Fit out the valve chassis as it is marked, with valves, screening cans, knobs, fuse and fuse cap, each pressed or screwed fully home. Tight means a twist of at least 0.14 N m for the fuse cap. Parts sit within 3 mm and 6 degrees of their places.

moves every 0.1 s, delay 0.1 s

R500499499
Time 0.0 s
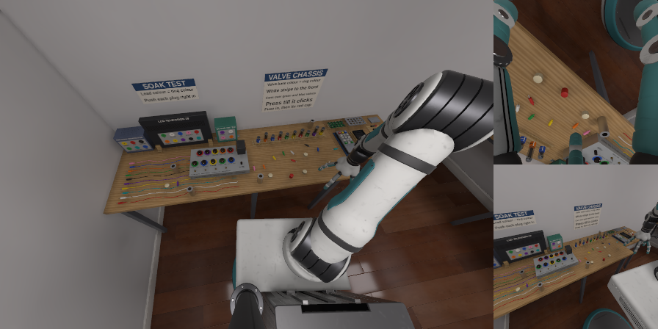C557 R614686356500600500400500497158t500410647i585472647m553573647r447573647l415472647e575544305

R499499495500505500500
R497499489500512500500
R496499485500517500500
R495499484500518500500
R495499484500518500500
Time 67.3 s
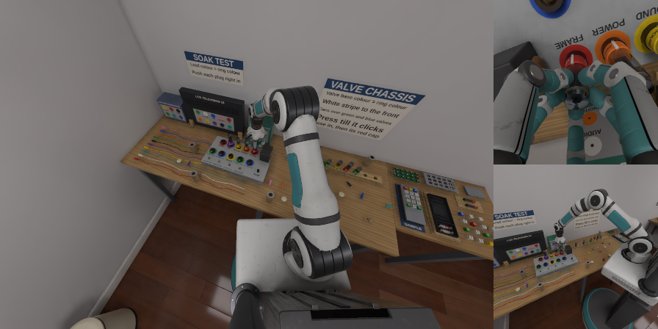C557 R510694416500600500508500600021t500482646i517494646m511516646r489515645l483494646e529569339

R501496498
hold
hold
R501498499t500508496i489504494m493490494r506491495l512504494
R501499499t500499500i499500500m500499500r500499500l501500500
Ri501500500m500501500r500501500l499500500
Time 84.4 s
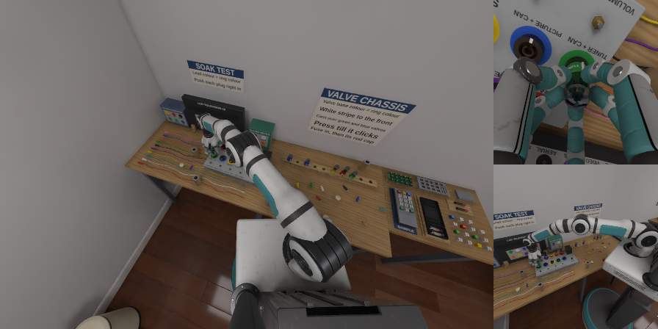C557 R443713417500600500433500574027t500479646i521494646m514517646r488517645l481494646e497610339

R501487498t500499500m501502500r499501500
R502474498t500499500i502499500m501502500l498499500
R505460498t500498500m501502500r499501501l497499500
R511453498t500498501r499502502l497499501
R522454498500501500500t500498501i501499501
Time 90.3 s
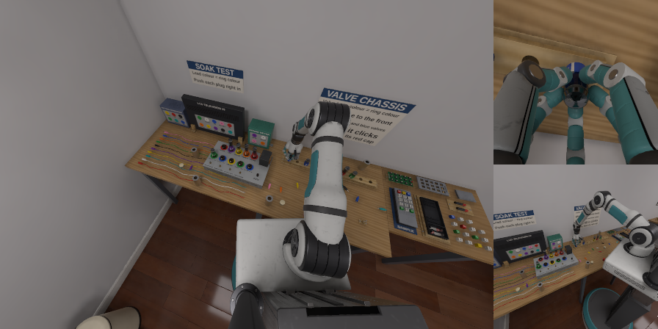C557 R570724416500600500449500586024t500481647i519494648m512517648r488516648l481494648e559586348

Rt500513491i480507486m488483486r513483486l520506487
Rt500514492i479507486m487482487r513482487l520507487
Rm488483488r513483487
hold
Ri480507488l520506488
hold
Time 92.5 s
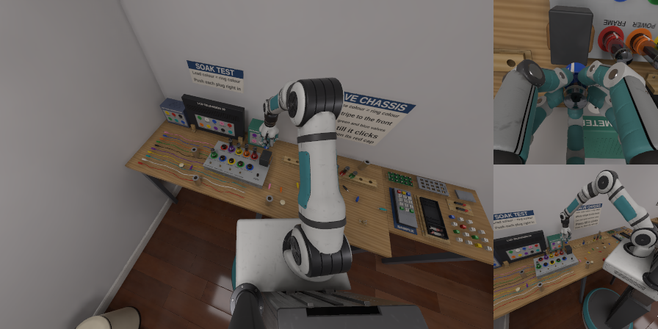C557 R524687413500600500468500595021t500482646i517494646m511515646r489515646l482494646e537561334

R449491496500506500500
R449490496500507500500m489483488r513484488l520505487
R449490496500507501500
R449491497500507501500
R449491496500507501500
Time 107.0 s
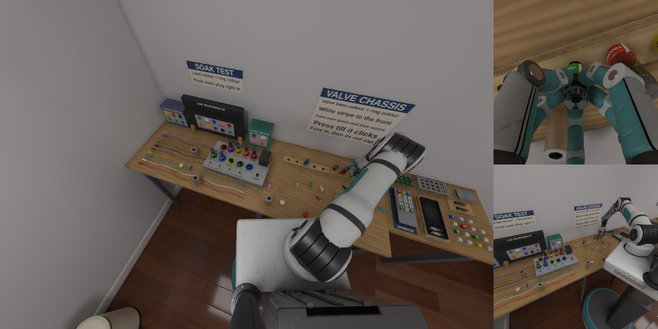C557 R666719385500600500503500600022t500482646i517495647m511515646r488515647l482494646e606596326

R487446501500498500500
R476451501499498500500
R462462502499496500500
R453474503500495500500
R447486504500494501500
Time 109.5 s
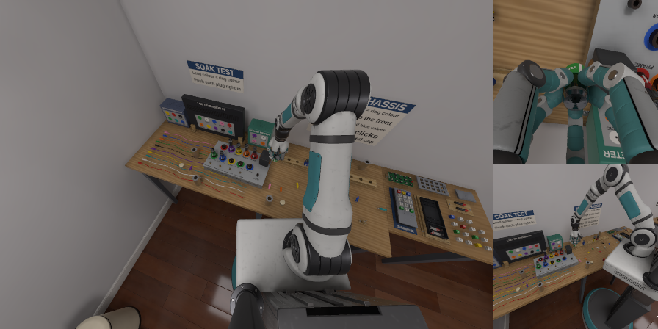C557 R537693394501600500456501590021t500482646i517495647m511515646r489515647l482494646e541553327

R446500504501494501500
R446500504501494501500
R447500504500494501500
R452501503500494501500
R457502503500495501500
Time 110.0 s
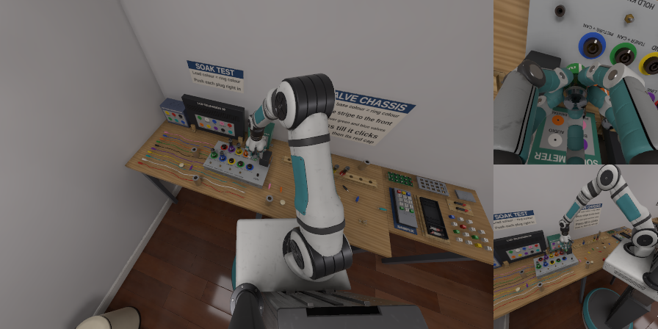C557 R507693396501600500446500584021t500482646i517494647m511515646r489515647l482494646e527557328

R464503502500496501500
R471503501500497500500
R480504500500498500500
R488505500501499501500
R495504500501499501500
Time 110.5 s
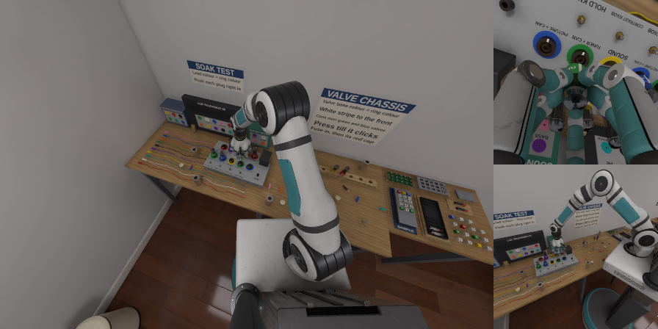C557 R489695397501600500440501580021t500482646i517494647m511515646r489515647l482494646e518562329

hold
hold
hold
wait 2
R503498499
hold
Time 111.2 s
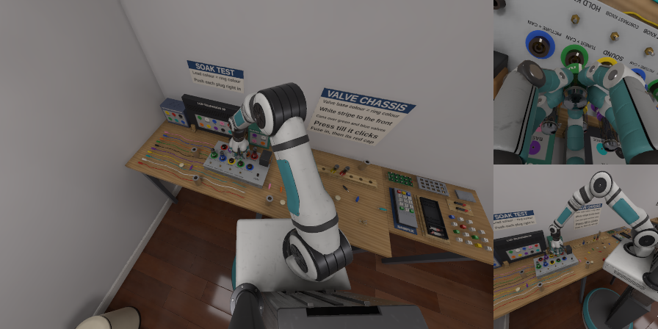C557 R487697397500600501440500580021t500482646i517494647m511515646r489515647l482494646e518563330

hold
R501499499
hold
R501500500
R501508503
R501517506500501500500
R501524507
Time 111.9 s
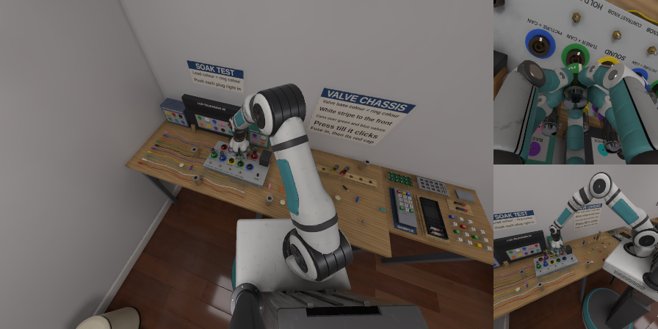C557 R488699398500600501440500580021t500482646i517494647m511515646r489515647l482494646e517564331

R501526507500501500500
R501521503
R501514500
R501509499
R501507499
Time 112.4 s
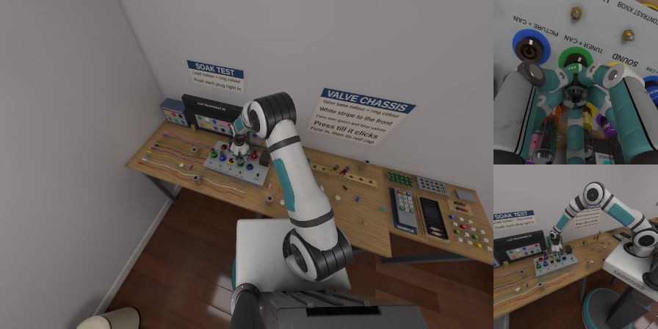C557 R488710400500600500441500581021t500482646i517494647m511515646r489515647l482494646e516572336

R501504499
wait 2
R501498499
R501499499
R501503499
R501508499
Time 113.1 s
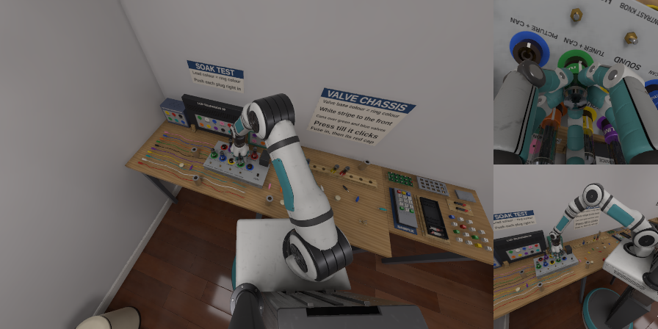C557 R488712400500600500441500581021t500482646i517494647m511515646r489515647l482494646e515574337

R501510499
R501512499
R501515499i479507487m488484488r513483487l520507488
R502516499
R502516498
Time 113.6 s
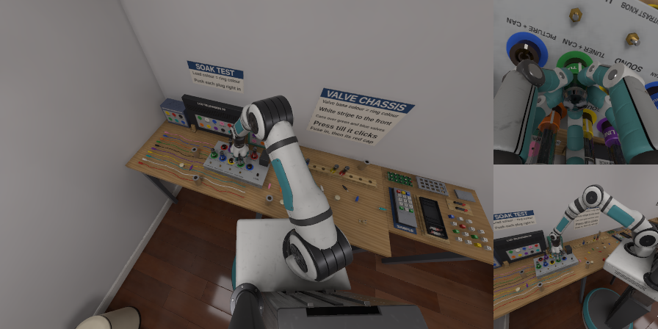C557 R487714402500600501441499581021t500481646i517494646m511514645r489514646l482494646e514576339

R502515499
R502509499
R502503499
R502499499
R502496499
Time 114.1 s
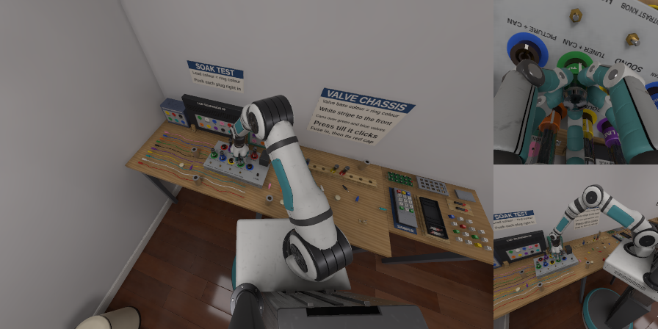C557 R487714401500600500441500581021t500481646i517494646m511514645r488515646l482494646e515575338

R502495499
hold
hold
R501497499t500507497i489504495m493491495r507491495l510503495
R501498499t500499500i499500500m500499500r500499500l501500500
Ri501500500m501500500r499500500l499500500
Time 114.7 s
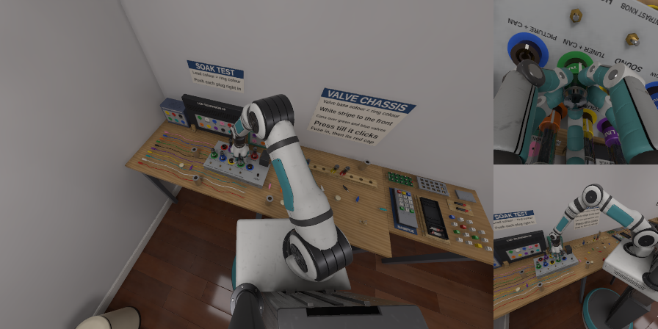C557 R488713400500600500441500581022t500481646i517494647m511515646r488515646l482494646e515575337

Rm500500499r500500499
Rt500500499i500500499m500500499r500500499l500500499
Rt500499499i500500499m500501499r500501499l499500499
Rt500496499i503499499m501503499r498503499l497499499
R501499499t500497500m502503499l497499500
R501497499m501502500r499502500l498499500
R501487499i503499501
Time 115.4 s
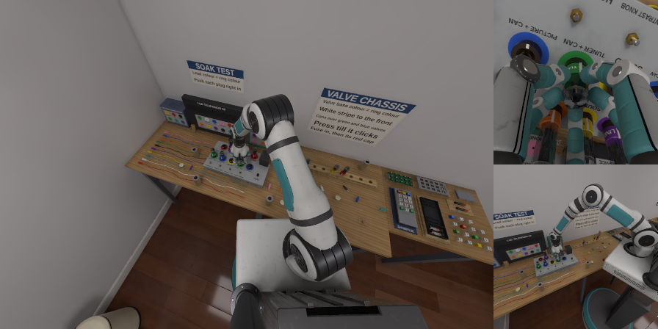C557 R488713400500600500441500581030t500477645i521493646m513518645r486518646l478493646e515575338

R502474499t500498501i503499501m501502501r499502501l498499501
R505459499500501500500
R512452498500503500500
R524454498500506500500
R537463496499509500500
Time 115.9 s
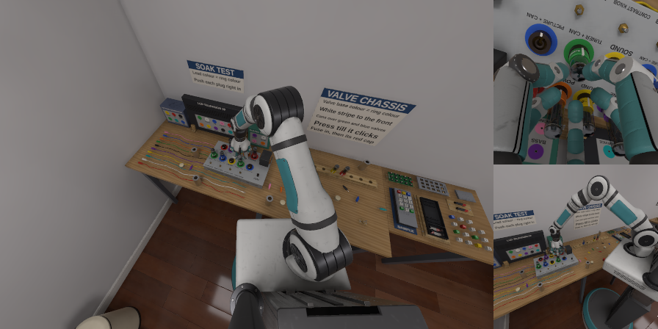C557 R490698400500600501442500582035t500475647i524492647m515520646r485521646l476492647e519564332

R548479496499511500500
R554493496500512500500
R556502495500513500500
R556505495500514500500
R556506495500514500500
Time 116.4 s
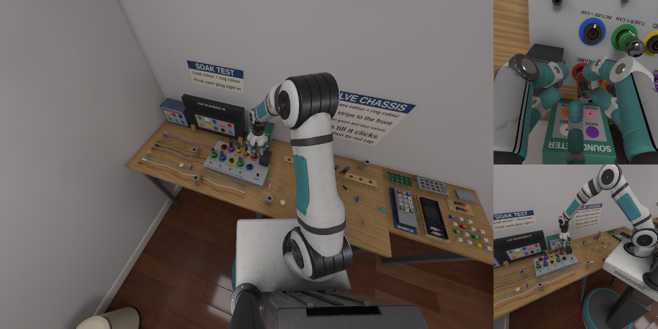C557 R514688399500600500460500592035t500474647i524492647m515521646r485521646l476492647e532555327

R555507495500513499500
R555507495500513499500
R556507495500513500500
R556507495500513500500
R556507495500513499500
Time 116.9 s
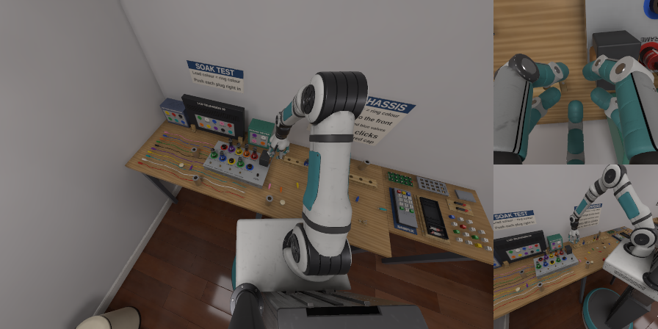C557 R544692397500600500484500599035t500474647i524492647m515521646r485521646l476492647e545554329

R555507495500513499500
R555507495500513500500
R555506495500513500500
R555506495500513499500
R555507495500514499500
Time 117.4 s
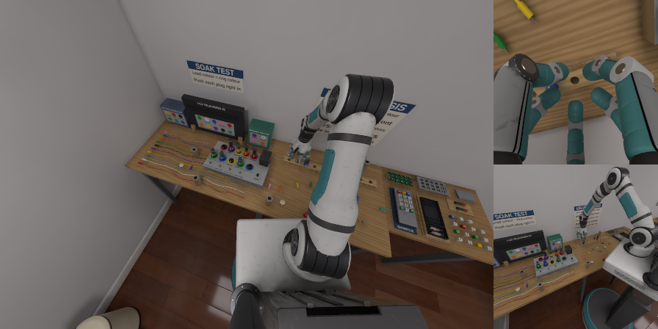C557 R573697396499600500509500600035t500474647i524492647m515521646r485521646l476492647e559557330

R555507495500514499500
R555507495500513499500
R555507496501513499500
R554507495501513500500
R553506495500513500500
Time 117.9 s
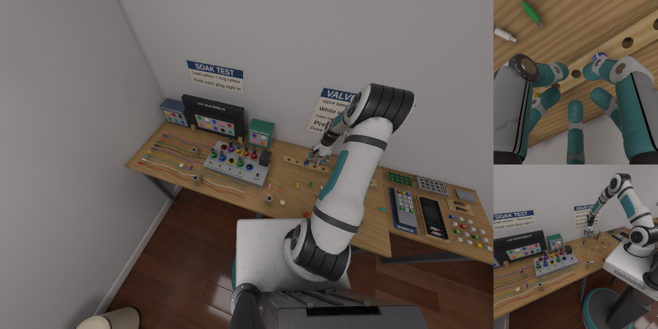C557 R603701394500600500533500594035t500474647i524492647m515521646r485521646l476492647e574564330

R549506496500512499500
R543505496500510499500
R535504496500509499500
R529503497500507500500
R522502498500505500500
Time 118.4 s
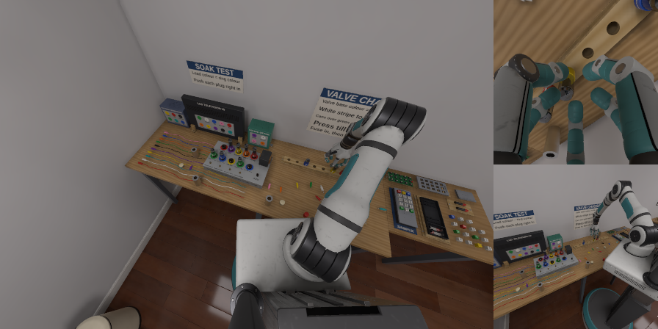C557 R627704393500600500552500585035t500474647i524492647m515521646r485521646l476492647e587572330

R515501498500504499500
R507500498
hold
hold
hold
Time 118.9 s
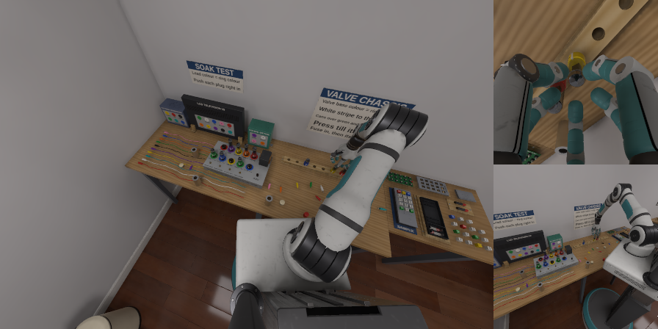C557 R635705392500600500557500582035t500474647i524492647m515521646r485521646l476492647e590575330

hold
hold
R498499500
R497499500
R498499499
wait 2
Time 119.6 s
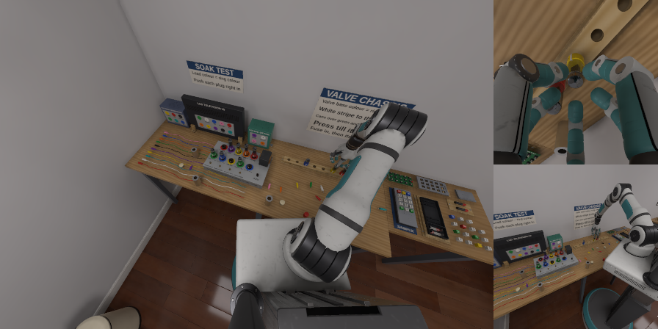C557 R634705392500600500557500582035t500474647i524492647m515521646r485521646l476492647e590575330

R500495499501492500500
R501492500500484500500
R502491500500481500500
R502492500500481500500
R502492500500481500500
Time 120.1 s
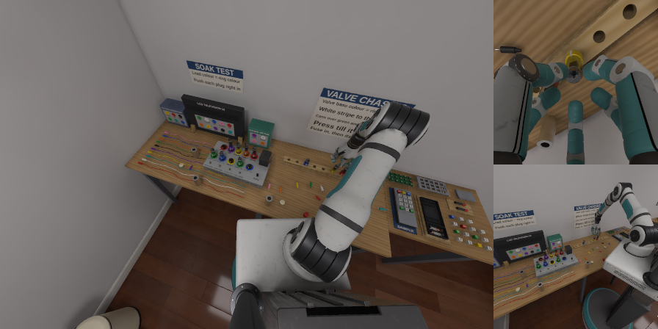C557 R635703393500600500537500593035t500474647i524492647m515521646r485521646l476492647e590574329

R502492500500480500500
R502493500500480500500
R502494500500481500500
R502495499500481500500
R501496499500481500500
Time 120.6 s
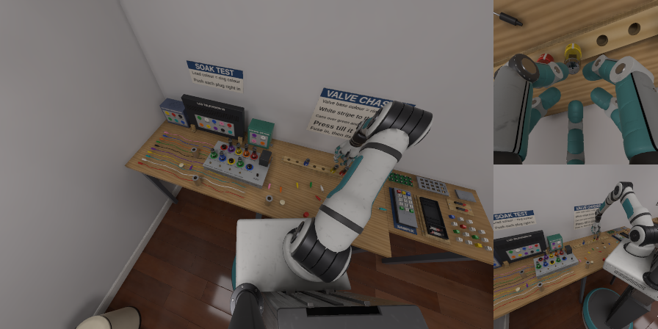C557 R636700393500600500502500600035t500474647i524492647m515521646r485521646l476492647e590573329

R501498500500481500500
R502499500500481500500
R502502500500480500500
R502504500500480500500
R501510500500481500500
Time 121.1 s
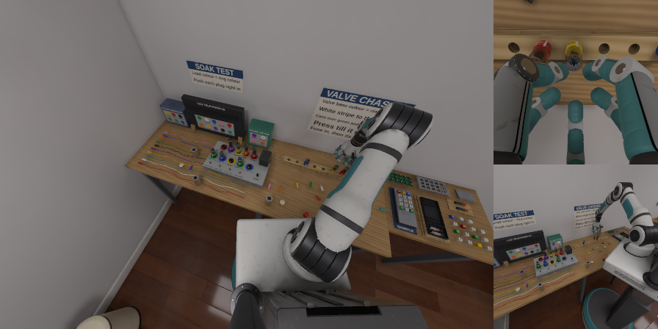C557 R638700394500600500466500594035t500474647i524492647m515521646r485521646l476492647e590574329

R501518500501482500500
R501532499501486500500
R501540499500491500500
R500537499
R499526500
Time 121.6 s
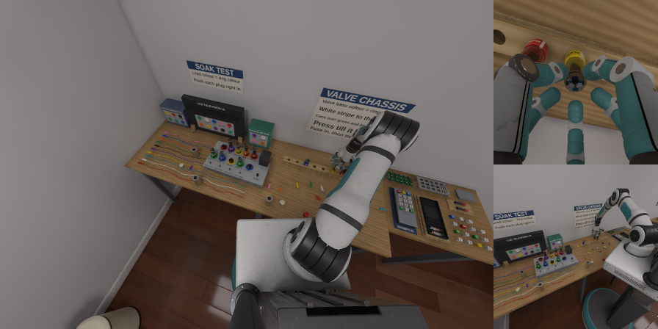C557 R638715394500600500443500582035t500474647i524492647m515521646r485521646l476492647e593583332

R499512499
hold
hold
R499499499t500502500i498501499m500499500r501499500l502501500
Rt500505500i494502499m498497500r503496500l505502500
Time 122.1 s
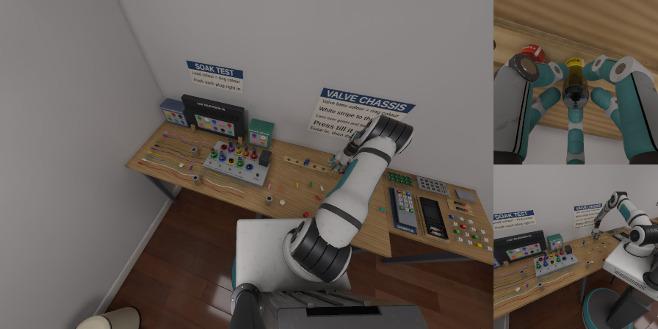C557 R638720394500600500443500582035t500474647i524492647m515521646r485521646l476492647e594588334

Rt500505500i495502500
Rt500505500i496501500m497497500r503496500l505502500
Rt500505500i496501500m497497500r503496500l505502500
Rt500505500i497501500m497497501r503496500l501500500
Rt500500499i499500500m498496501r500500499
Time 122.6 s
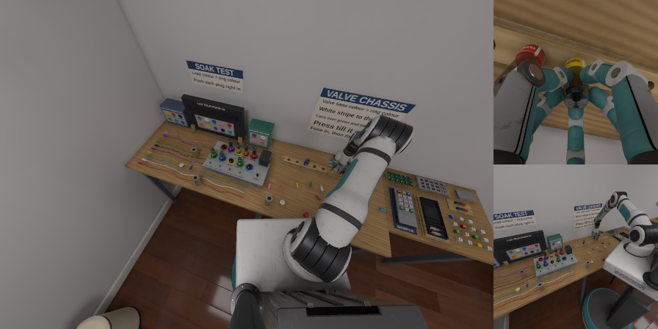C557 R638720394500600500443500582025t500481647i520494647m512517647r488517647l481494647e594588334

Rt500506496i492502495m496494496r505493495l509502495
Rt500512494i484505491m492488491r510486491l517505491
Rt500512494
Rm492489492r509487492
Rl515505492
Rr508487492
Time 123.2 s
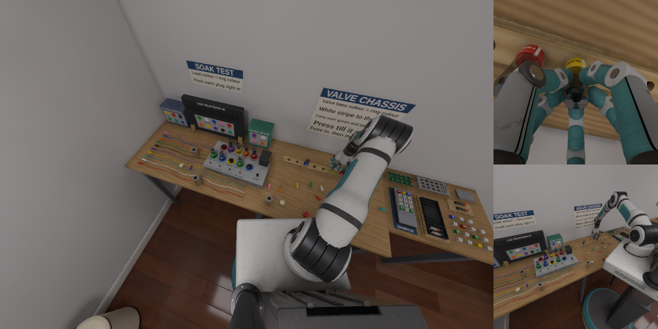C557 R638720394500600500443500582022t500482646i518494646m511516646r489516646l482494646e594588334

R499499499m492488492
hold
Rt500511494i484505491r509486491l516506491
Rm491487491
R499497499t500512494r509485491l517506491
R499486499i483505490m490486490l517506490
R499473499t500512493r510484490l518506490
R497459499i482505490
R492451499500499500500t500513493m490485490l518506489
R481450501t500514493i481506489m489484489r511483489l520507488
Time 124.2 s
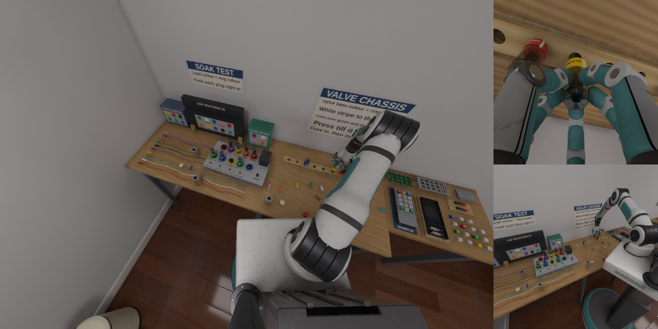C557 R638711394500600500443500582022t500482646i518494646m511516646r489516646l482494647e593581331

R470456502500498500500t500514492i480506488m489484488r511482488
R459467502500498500500
R452478502500497500500
R447488502500497500500
R445495503500497501500
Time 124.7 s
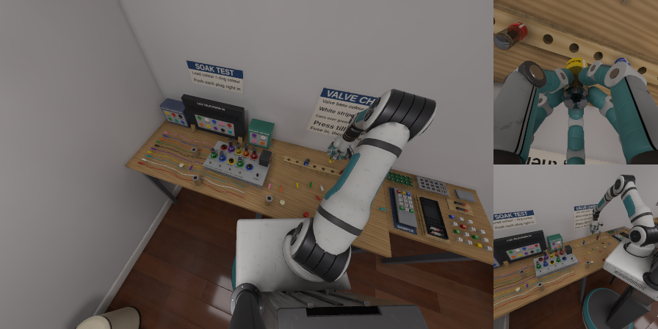C557 R621691395501600501440500580021t500482646i518494646m511516646r489516646l482494646e581563327

R445498503500497501500
R446498503500497500500
R446497503500497500500
R446497502500497501500
R446497502500497501500
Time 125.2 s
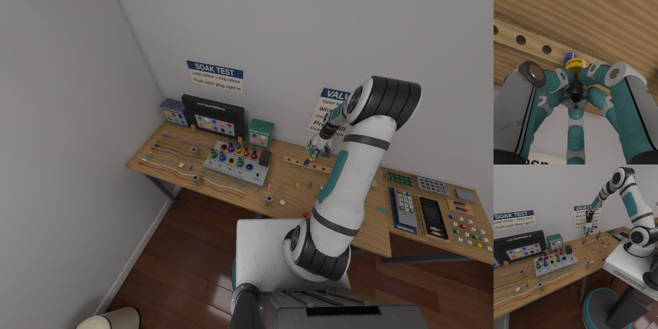C557 R592689396501600500436500577021t500482646i518494646m511516646r489516646l482494646e567556326

R446498503500497501500
R445498503500496500500
R446497503500496500500
R446497503500497501500
R446498502500497501500
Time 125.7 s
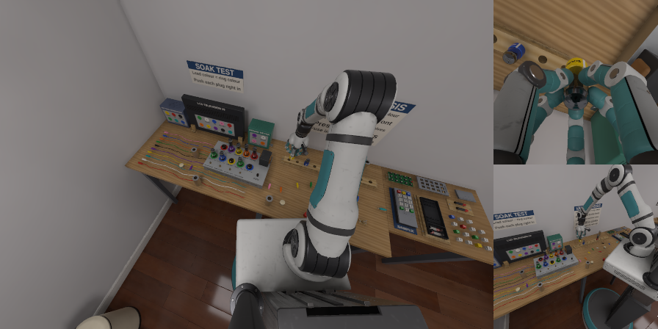C557 R562688398501600500431500572021t500482646i518494646m511516646r489516646l482494646e553553326

R446498502500497501500
R447497503500497501500
R447497503500497501500
R447498503500497500500i481507489m489483488r510481488l520508487
R447498503500497500500
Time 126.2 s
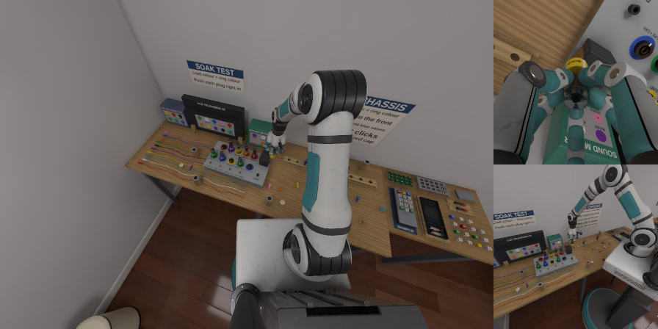C557 R533687399500600500427500568021t500482646i518494646m511516646r489516646l482494646e540553327

R446498503500497501500
R447497503500497501500
R447497502500497501500
R447497503500497501500
R449498503500497501500
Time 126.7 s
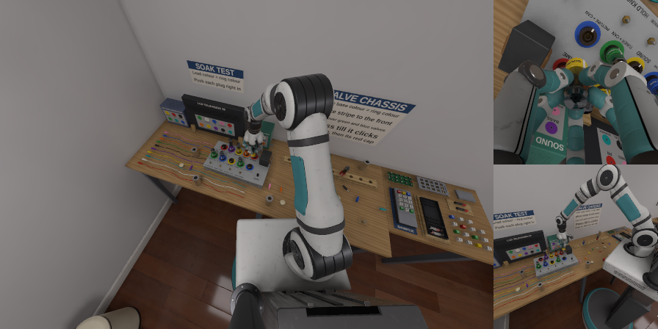C557 R504687401501600500423500564021t500482646i518495646m511516646r489515646l482494646e527556328

R454499502501497500500
R459499502501497500500
R465500501500498501500
R472502501500499501500
R481504501500499501500
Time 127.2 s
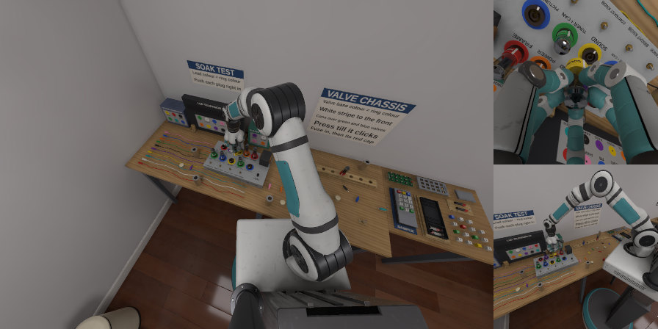C557 R480687402501600500420501560021t500482646i518495646m511516646r489515646l482494646e516562329

R489505500
R495503499
hold
hold
hold
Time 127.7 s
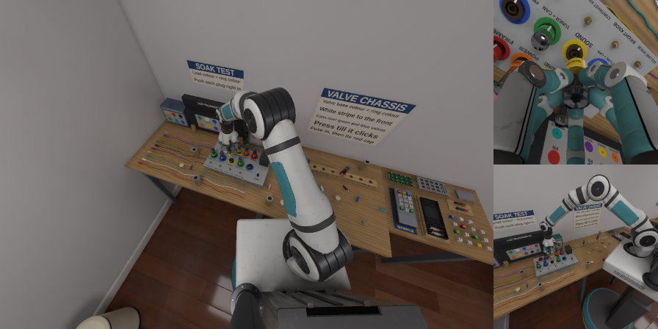C557 R473689402500600500420500560021t500482646i518495646m511516646r489515646l482494646e512566330

hold
hold
R503498499
hold
R503499499
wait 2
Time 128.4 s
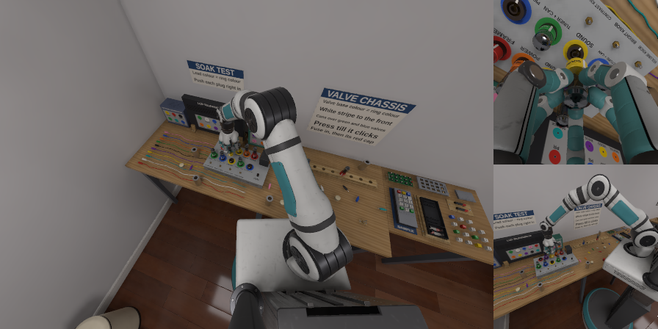C557 R474689402500600500420500560021t500482646i518495646m511516646r489515646l482494646e513565330

R500510502
R500521506
R499531508
R499533508i481505489l520509487
R500527504
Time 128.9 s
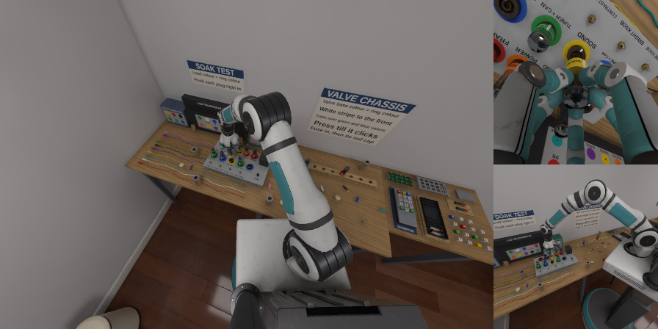C557 R473697405500600500420500560021t500482646i518495646m511516646r489515646l482494646e511571334

R501517501
R501511499
R501508498
R501504499
hold
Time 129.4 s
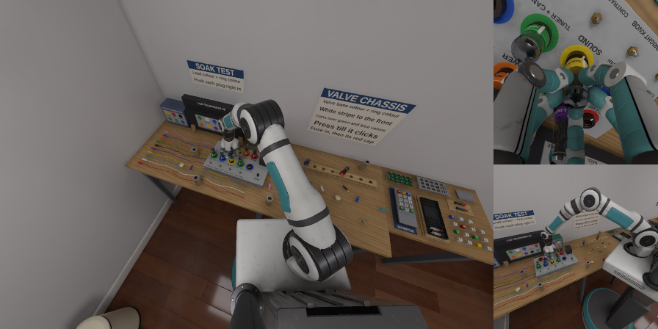C557 R473707406500600500420500560021t500482646i518494646m511516646r489515646l482495646e509579337

R501499499
hold
R501499499
R501503499
R501508499
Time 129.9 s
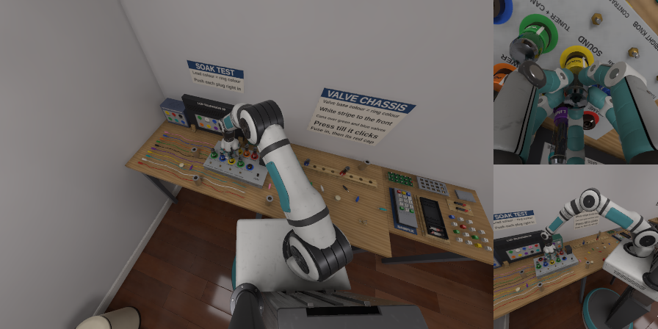C557 R473708406500600500420500560021t500482646i518494646m511516646r489515646l482495646e509579337

R501510499
R502513499
R502515498
R502517499i480507488m489484489r512483488l520506488
R502517499
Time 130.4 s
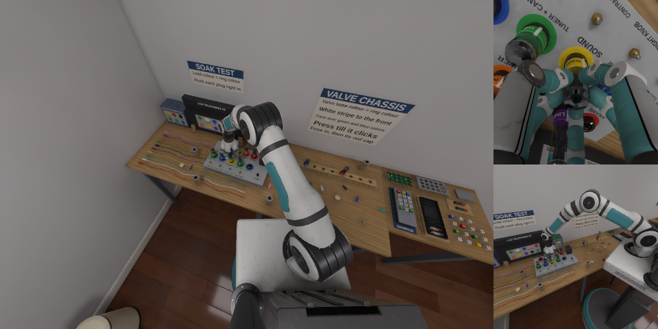C557 R472710407500600500420499560021t500482646i518494646m511515645r489515646l483495646e508581339

R502516499
R502510499
R502503499
R502499499
R502496499
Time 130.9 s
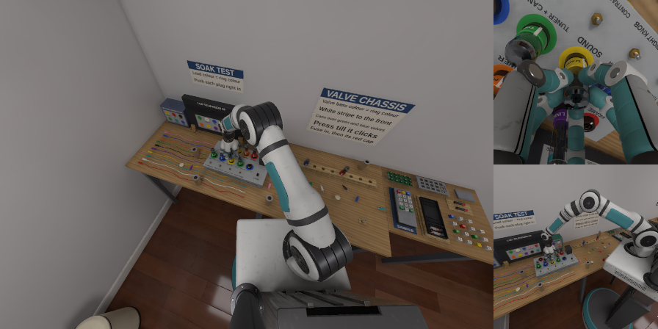C557 R472709407500600500420500560021t500482646i518494646m511515645r490515645l483494646e509580339

R502496499
hold
hold
R502497499t500508497i489504495m494492495r506491495l511504495
R502498499t500499500i499500500m500499500r500499500l501500500
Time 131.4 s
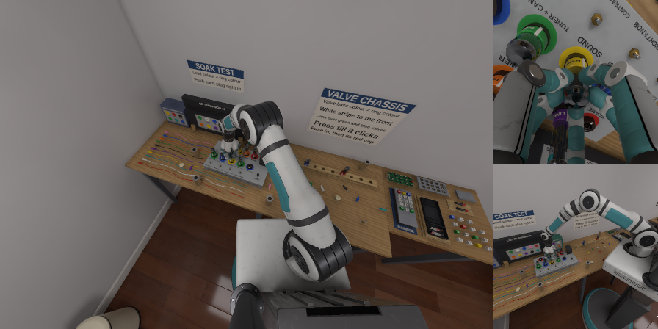C557 R473709406500600500420500560021t500482646i518494646m511515646r490515646l483494646e509580337

Ri501500500m501500500r499500500l499500500
R501499500m500500499r500500499
Rt500499499i500500499m500500499r500500499l499500499
Ri500500499m500500499r499501499
Rt500497499i502499499m501502499r498503499l497499499
Rt500497500i502499499m501503499r498502500l497499500
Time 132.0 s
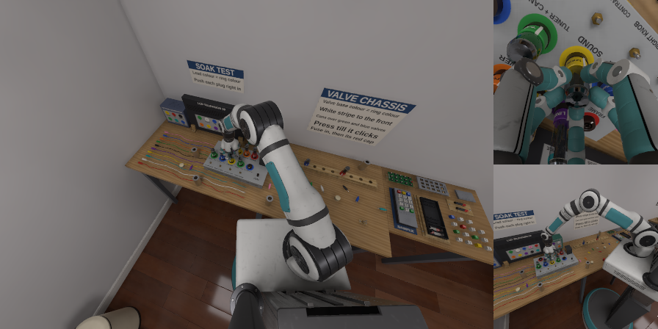C557 R473709406500600500420500560026t500479646i521493647m513517646r489517646l481494646e509580338

R501497498i502499499m501502500
R501487498i501500500m500501501
R502473499t500498501i502500501m501501501r499501501l497499501
R506459499t500498501r498502501
R512452498500502500500
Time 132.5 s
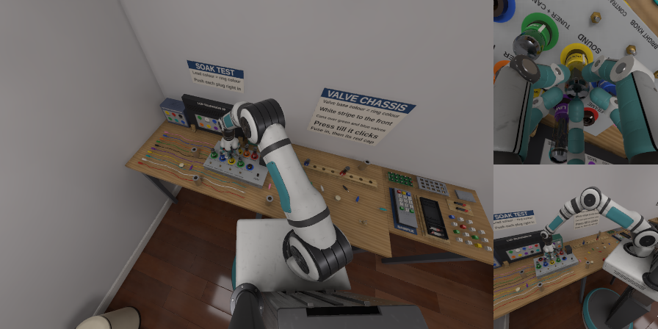C557 R473704406500600500420500560032t500476646i523492646m514520646r487519646l478493646e510576336

R526456498500505500500t500499500
R539467498500507500500t500499500m501501500
R550484498500509500500l499500500
R554498497500510500500
R555507497499510499500
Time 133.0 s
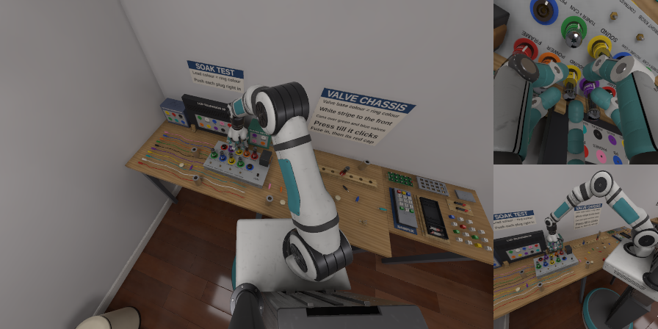C557 R489685406500600501426499567036t500474646i524492646m515521646r485521647l476492647e520561330

R555510497499510499500
R555512497500511500500
R555512496501511500500
R555512496500510500500
R555511497500510499500
